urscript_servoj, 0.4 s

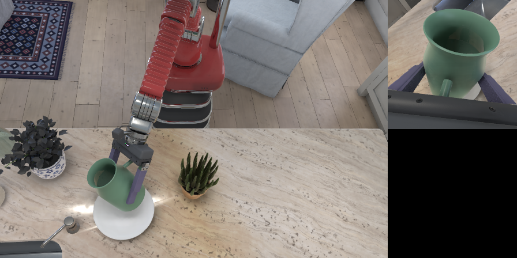R joints 18 31 76 -11 31 -134, 792 -275 1059, 61 -30 -73, -71 -62 -34, 109. Camera 1164 -205 2032, -51 16 -85, 8 99 13
servoj([0.3086, 0.5402, 1.3302, -0.1987, 0.5377, -2.3391])
rq_move(37)

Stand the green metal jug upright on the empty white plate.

servoj([0.2520, 0.5700, 1.3685, -0.5826, 0.4241, -2.2041])
rq_move(57)
